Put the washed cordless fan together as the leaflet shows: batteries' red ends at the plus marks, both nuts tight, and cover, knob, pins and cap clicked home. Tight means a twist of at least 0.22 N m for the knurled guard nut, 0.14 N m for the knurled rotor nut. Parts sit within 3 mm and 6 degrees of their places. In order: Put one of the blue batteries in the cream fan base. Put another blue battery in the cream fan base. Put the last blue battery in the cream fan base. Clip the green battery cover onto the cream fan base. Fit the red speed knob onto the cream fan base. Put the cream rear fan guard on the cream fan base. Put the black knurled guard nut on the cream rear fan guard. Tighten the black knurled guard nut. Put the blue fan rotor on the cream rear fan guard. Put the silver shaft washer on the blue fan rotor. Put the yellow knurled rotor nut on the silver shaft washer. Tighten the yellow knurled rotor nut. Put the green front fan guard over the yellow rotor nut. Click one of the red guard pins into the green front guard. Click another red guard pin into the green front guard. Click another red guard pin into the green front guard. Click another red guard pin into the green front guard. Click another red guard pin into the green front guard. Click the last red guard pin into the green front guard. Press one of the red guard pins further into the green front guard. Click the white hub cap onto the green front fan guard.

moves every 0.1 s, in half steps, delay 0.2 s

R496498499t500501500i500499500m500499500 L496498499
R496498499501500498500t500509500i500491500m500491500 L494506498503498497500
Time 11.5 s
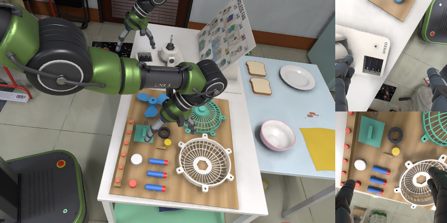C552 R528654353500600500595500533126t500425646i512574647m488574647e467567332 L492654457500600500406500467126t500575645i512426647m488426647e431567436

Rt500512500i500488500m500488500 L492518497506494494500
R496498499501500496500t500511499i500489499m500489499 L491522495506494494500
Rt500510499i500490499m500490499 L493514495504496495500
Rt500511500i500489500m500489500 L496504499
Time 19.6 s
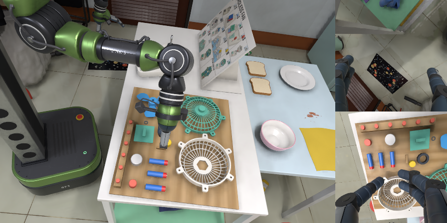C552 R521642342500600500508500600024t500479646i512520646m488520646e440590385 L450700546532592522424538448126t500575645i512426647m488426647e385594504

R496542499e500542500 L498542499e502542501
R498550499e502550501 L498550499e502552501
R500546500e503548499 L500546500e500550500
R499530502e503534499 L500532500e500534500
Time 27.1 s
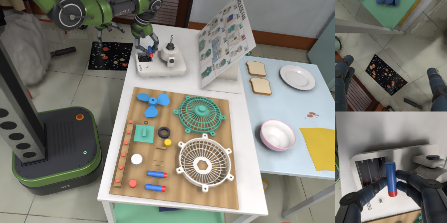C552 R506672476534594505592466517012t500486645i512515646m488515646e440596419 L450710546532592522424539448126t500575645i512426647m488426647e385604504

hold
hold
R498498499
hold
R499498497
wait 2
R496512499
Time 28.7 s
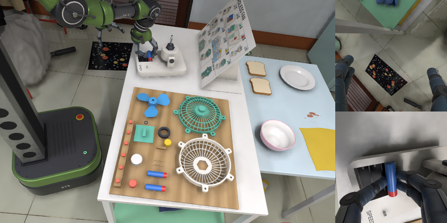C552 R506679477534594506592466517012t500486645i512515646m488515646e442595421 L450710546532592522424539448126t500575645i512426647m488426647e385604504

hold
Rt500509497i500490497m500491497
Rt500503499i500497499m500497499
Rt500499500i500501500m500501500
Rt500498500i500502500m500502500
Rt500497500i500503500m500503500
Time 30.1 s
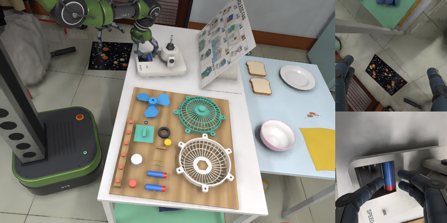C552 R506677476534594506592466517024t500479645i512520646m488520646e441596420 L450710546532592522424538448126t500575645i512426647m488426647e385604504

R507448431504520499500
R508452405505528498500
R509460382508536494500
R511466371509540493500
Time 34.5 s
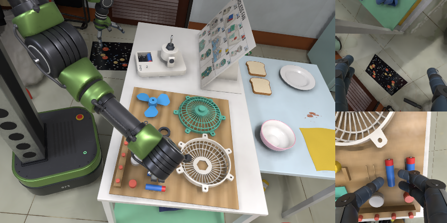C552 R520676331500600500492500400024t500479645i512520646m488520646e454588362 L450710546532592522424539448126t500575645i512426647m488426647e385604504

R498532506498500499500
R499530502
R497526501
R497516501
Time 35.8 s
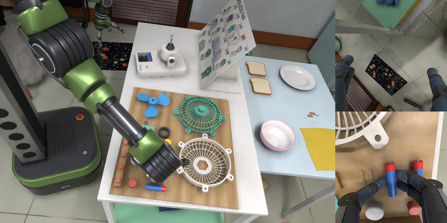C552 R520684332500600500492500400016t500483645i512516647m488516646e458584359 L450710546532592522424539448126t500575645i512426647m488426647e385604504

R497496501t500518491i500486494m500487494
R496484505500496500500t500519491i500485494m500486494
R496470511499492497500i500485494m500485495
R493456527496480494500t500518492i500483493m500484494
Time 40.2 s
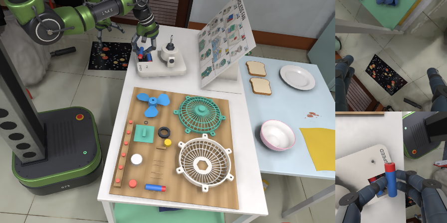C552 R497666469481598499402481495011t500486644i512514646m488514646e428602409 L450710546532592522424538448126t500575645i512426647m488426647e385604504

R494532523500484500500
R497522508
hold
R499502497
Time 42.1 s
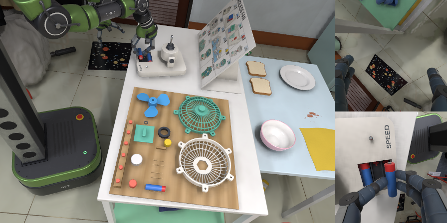C552 R496675475479598498404479482011t500486644i512514646m488514646e431601413 L450710546532592522424539448126t500575645i512426647m488426647e385604504

hold
hold
hold
Rt500507498i500493498m500493498
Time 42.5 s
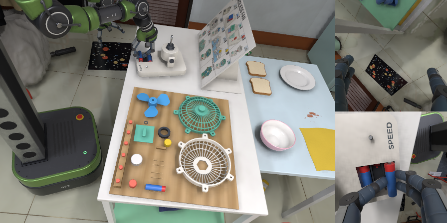C552 R496678474479598498404479482011t500486644i512514646m488514646e431600413 L450710546532592522424539448126t500575645i512426647m488426647e385604504

Rt500501500i500500501m500500501
Rt500499500i500502500m500502500
Rt500498499i500503499m500503499
Rt500497499i500503499m500503499
Rt500496500i500504500m500503500
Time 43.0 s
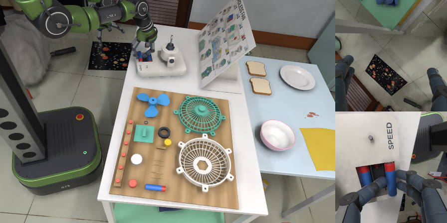C552 R496678474479598498404479482015t500484645i512516646m488516646e431600413 L450710546532592522424538448126t500575645i512426647m488426647e385604504

Rt500496501m500503501
Ri500502501
R499492497t500498501
R499476497
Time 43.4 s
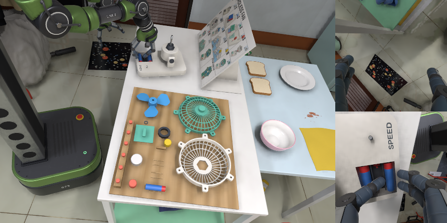C552 R496678474479598498404479482023t500480645i512520646m488519646e431600413 L450710546532592522424538448126t500575645i512426647m488426647e385604504

R500458487501504498500m500501500
R502446469501508498500
R507444443501516498500
R513446414501522498500
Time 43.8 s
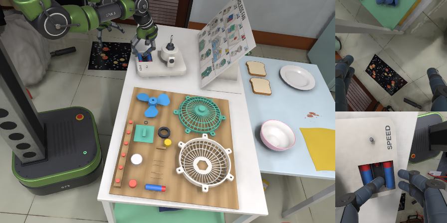C552 R496673473480598498403480484024t500479645i512520647m488520646e429601411 L450710546532592522424538448126t500575645i512426647m488426647e385604504

R516454389499530497500
R518462371499536497500
R519470362499540496500
R519476361499544496500
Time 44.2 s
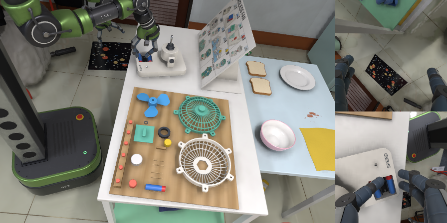C552 R499664456482598502402482500024t500479645i512520647m488520646e423603402 L450710546532592522424539448126t500575645i512426647m488426647e385604504

R519480361498546495500
R518484364496548494500
R519488367496548494500
R518492371496548494500
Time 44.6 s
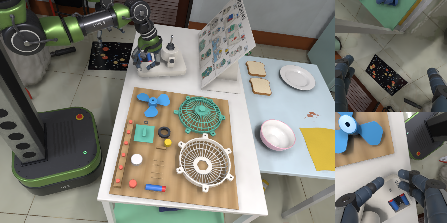C552 R502661433485599506405484526024t500479645i512520647m488520646e416604396 L450710546532592522424539448126t500575645i512426647m488426647e385604504

R519494373496548494500
R518496377495548496500
R518498377495550496500
R517500379495550496500
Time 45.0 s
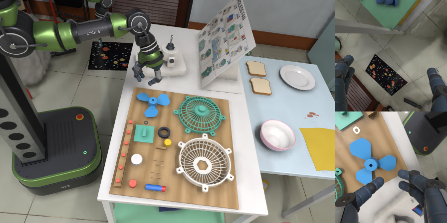C552 R506659411490599508415487552024t500479645i512520647m488520646e413604394 L450710546532592522424539448126t500575645i512426647m488426647e385604504

R517502379493550495500
R517502379493548495500
R517504379493548495500
R518504377493548495500
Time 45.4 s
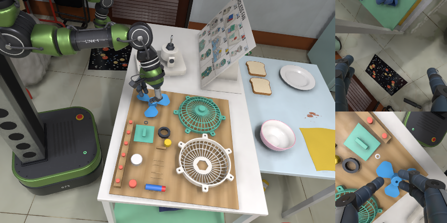C552 R509660390495600508434490575024t500479645i512520647m488520646e414604394 L450710546532592522424539448126t500575645i512426647m488426647e385604504

R518506375492550497500
R519508373492550497500
R520510369492548497500
R520512365494548500500
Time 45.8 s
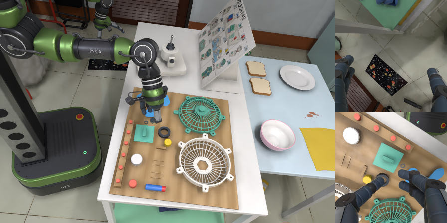C552 R512661369498600506458494591024t500479645i512520647m488520646e420604393 L450710546532592522424539448126t500575645i512426647m488426647e385604504

R521514361494546500500
R521518361494544500500
R520522365494540500500
R520526371494536500500
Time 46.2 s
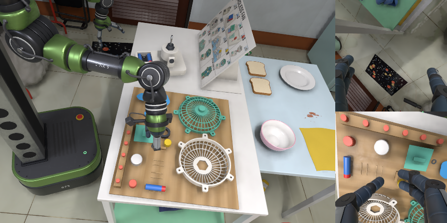C552 R515664345500600503485497599024t500479645i512520647m488520646e431602387 L450710546532592522424539448126t500575645i512426647m488426647e385604504

R517530385494530500500
R513534407496524499500
R508536435496516499500
R504536463
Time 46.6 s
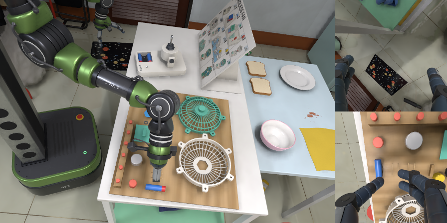C552 R519669325500600501504499600024t500479645i512520647m488520646e442598379 L450710546532592522424539448126t500575645i512426647m488426647e385604504

R502528484
R500516494
hold
hold
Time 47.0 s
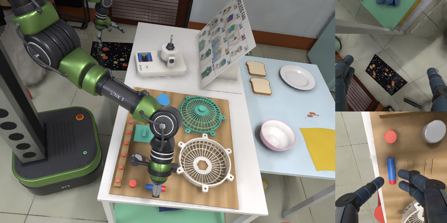C552 R519674320500600500507500600024t500479645i512520647m488520646e446596376 L450710546532592522424539448126t500575645i512426647m488426647e385604504

R497498501
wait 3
R497498503
hold
R497496503
hold
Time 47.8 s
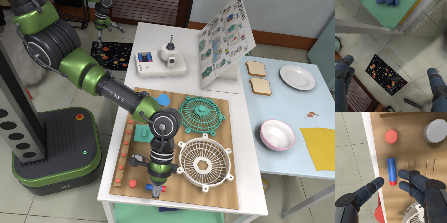C552 R519675320500600500507500600024t500479645i512520647m488520646e446596376 L450710546532592522424539448126t500575645i512426647m488426647e385604504

hold
hold
R497510501
R497522501500502500500
R497534501
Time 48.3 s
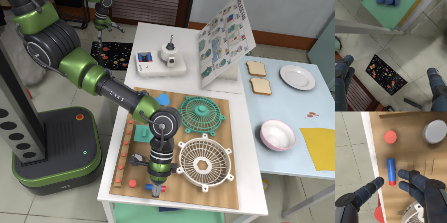C552 R519674320500600500507500600024t500479645i512520647m488520646e446596376 L450710546532592522424539448126t500575645i512426647m488426647e385604504

R499538502
R499536502
R497530501
R497518501
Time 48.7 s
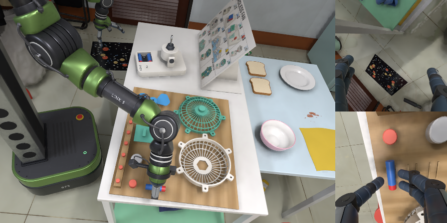C552 R519680321500600500508500600024t500479645i512520647m488520646e448595375 L450710546532592522424539448126t500575645i512426647m488426647e385604504

R497508501
hold
hold
hold
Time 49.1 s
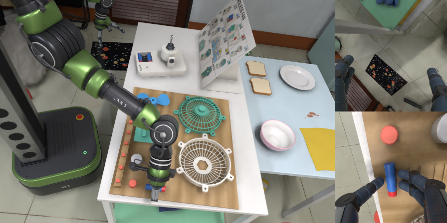C552 R519684321500600500508500600024t500479645i512520647m488520646e449594374 L450710546532592522424539448126t500575645i512426647m488426647e385604504

Rt500504500i500495500m500496500
Rt500505500
Rt500505500i500495500m500496500
Rt500504500i500496500m500495500
Rt500505498i500495498m500496499
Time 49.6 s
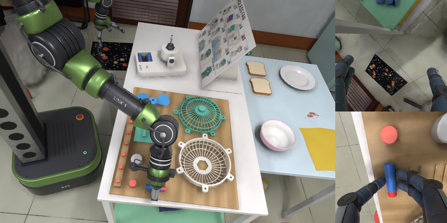C552 R519684321500600500508500600017t500483646i512516647m488517646e449594374 L450710546532592522424539448126t500575645i512426647m488426647e385604504

Rt500512495i500490496m500491497
R497496501t500517492i500487494m500488495
R499482504t500514493i500489495m500490495
R496466511500502500500t500514494i500488496m500489496
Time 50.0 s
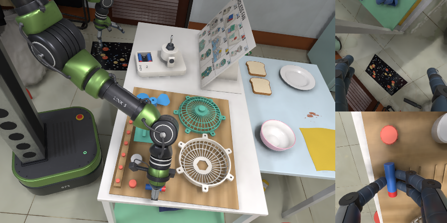C552 R519684321500600500508500600013t500485645i512515646m488515646e449595374 L450710546532592522424539448126t500575645i512426647m488426647e385604504

R494454530500506500500t500515494i500487495m500488496
R490448552501510498500t500517493i500485494m500486495
R486448582499514496500
R483450604498520493500
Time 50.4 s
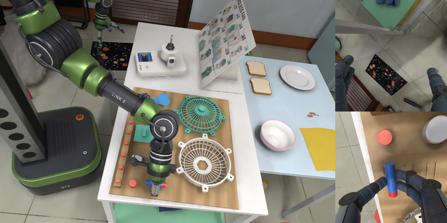C552 R519678325501600500511500599012t500486644i512515646m488515646e445597378 L450710546532592522424539448126t500575645i512426647m488426647e385604504

R480456622495524490500t500516493m500487495
R480462631496528486500
R478468634498530480500
R478472636502532477500
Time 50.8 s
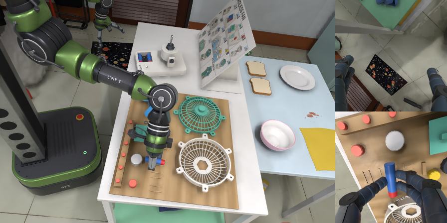C552 R516670344506600497524502597012t500486644i512515646m488515646e435601387 L450710546532592522424539448126t500575645i512426647m488426647e385604504

R476476636504534476500
R476480634507534473500t500515494i500486495
R479484633510534472500
R480486631514534471500
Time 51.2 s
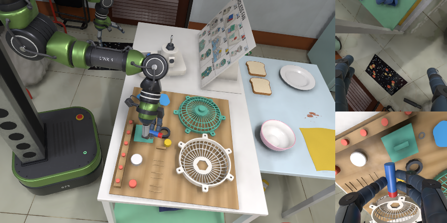C552 R513665367520598495542496591012t500486644i512515646m488515646e424604393 L450710546532592522424539448126t500575645i512426647m488426647e385604504

R480488629520534473500
R478490628524534474500
R478492628529532478500
R480492629532532482500
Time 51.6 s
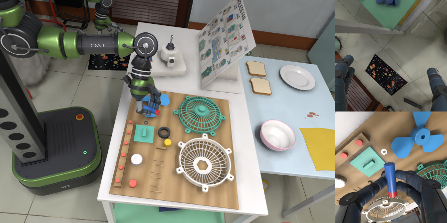C552 R511663389535594498557480580012t500485645i512514646m488515646e416604394 L450710546532592522424539448126t500575645i512426647m488426647e385604504

R481494627535530485500t500514494i500487495m500488495
R480496629537530490500
R480498631539528497500
R481500633540528501500
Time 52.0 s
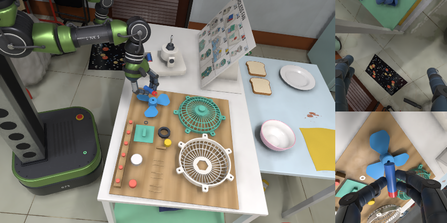C552 R508662411545589507567461563012t500485645i512514646m488515646e412604394 L450710546532592522424539448126t500575645i512426647m488426647e385604504

R482502636538526507500
R482504636536526513500
R484504636529526519500
R484508636522524527500
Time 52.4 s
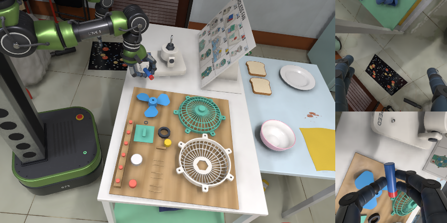C552 R505662434545587519577451541012t500485645i512514646m488515646e415604395 L450710546532592522424539448126t500575645i512426647m488426647e385604504

R484510636514524532500
R485514634506522538500
R487520629499520538500
R489524615494518536500
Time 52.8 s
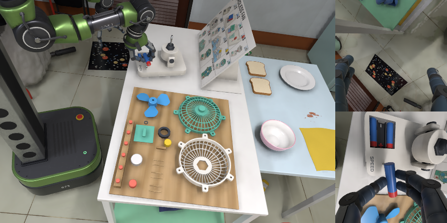C552 R502664457533592521589462525012t500485645i512514646m488515646e427603403 L450710546532592522424539448126t500575645i512426647m488426647e385604504

R492520582489514530500
R494514547486508527500
R497510522484504522500
R499510515484502522500
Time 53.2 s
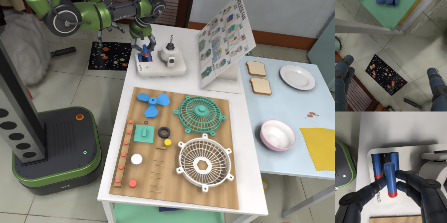C552 R501668473517598514596481518012t500485645i512514646m488515646e441597416 L450710546532592522424538448126t500575645i512426647m488426647e385604504

R500508513482502521500
R500510513483500519500
R499514508487500514500
R499520504493500508500
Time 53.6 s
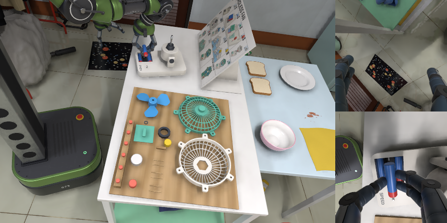C552 R501670476504600503598495518012t500485645i512514646m488515646e451590425 L450710546532592522424539448126t500575645i512426647m488426647e385604504

hold
hold
R499500497
hold
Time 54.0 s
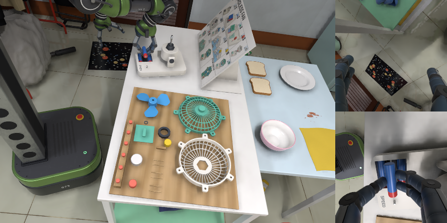C552 R501673476500600500598500519012t500485645i512514646m488515646e455587428 L450710546532592522424538448126t500575645i512426647m488426647e385604504

hold
hold
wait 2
R498498495
hold
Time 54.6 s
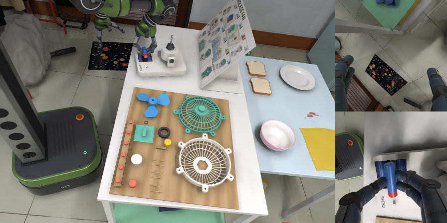C552 R501673476500600500598500519012t500485645i512514646m488515646e455587428 L450710546532592522424538448126t500575645i512426647m488426647e385604504

hold
hold
hold
R501508498500502500500
R501516498
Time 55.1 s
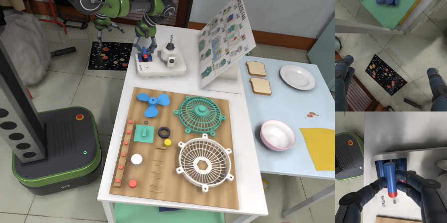C552 R501673476500600500598500519012t500485645i512514646m488515646e454587428 L450710546532592522424538448126t500575645i512426647m488426647e385604504

R503524499498504499500
R500526500
R500524500
R498520499
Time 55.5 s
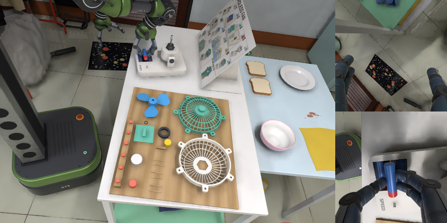C552 R501677476500600499599500517012t500485645i512514646m488515646e457584430 L450710546532592522424539448126t500575645i512426647m488426647e385604504

hold
R499504497
hold
hold
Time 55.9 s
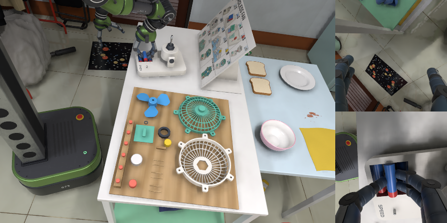C552 R501680476501600499599500517012t500485645i512514646m488515646e459582432 L450710546532592522424538448126t500575645i512426647m488426647e385604504

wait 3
Rt500507498i500493498m500494498
Rt500501500i500499500m500499500
Rt500499500i500502500m500502500
Rt500498500i500503500m500503500
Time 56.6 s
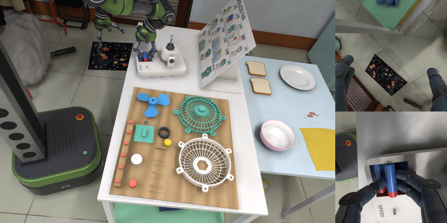C552 R501680476501600499599500517013t500485645i512514646m488515646e459582432 L450710546532592522424538448126t500575645i512426647m488426647e385604504

Rt500497500i500504500m500503500
Rt500497500m500503500
Rt500497500i500504500
Rt500497500m500503500
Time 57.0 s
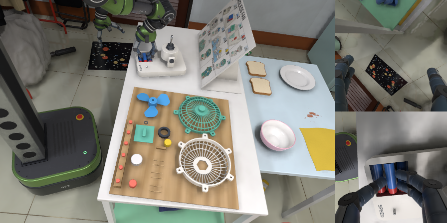C552 R501680476501600499599500517017t500483645i512516646m488517646e459582432 L450710546532592522424539448126t500575645i512426647m488426647e385604504

R497500497t500497500i500504501
Rt500496500
R497494497
R499484497i500504501m500502501
R499474497t500497501m500501500
